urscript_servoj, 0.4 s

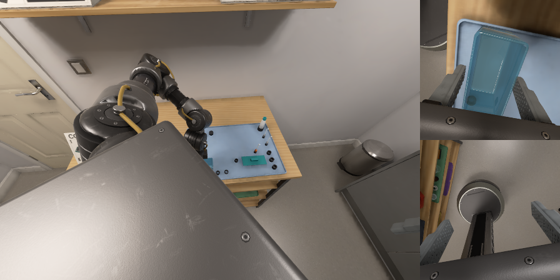R joints 125 33 -105 130 -74 25 -173, 408 -206 413, 0 0 -100, 0 -100 0, 110. L joints 65 62 -113 132 -61 -37 117, 265 362 79, 0 0 -100, 57 82 0, 67. Torso joints 917. Base. Head 52 54. Camera 96 58 753, 37 46 -81, 78 -62 0
servoj([2.1778, 0.5693, -1.8372, 2.2754, -1.2919, 0.4307, -3.0122]) # right
rq_move(0) # right
servoj([1.1431, 1.0882, -1.9647, 2.2962, -1.0686, -0.6444, 2.0411]) # left
rq_move(101) # left
set_torso([0.917])
set_base([0.000, 0.000, 0.0000])
set_head([0.8994, 0.9401])

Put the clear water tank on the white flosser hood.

servoj([1.1401, 1.0881, -1.9637, 2.2928, -1.0643, -0.6452, 2.0352]) # left
rq_move(140) # left
set_base([0.000, 0.000, -0.0001])
set_head([0.8977, 0.9402])
